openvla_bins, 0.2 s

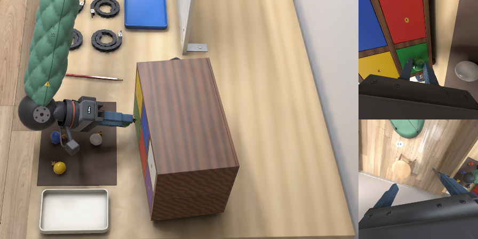R -664 -153 1061, -11 60 80, 78 -44 43, 110. L -131 3 1425, 90 10 43, -44 24 86, 28. Camera 1222, 10 -60 -80

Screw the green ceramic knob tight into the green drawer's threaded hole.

128 128 128 128 128 128 255 128 129 128 64 120 99 100
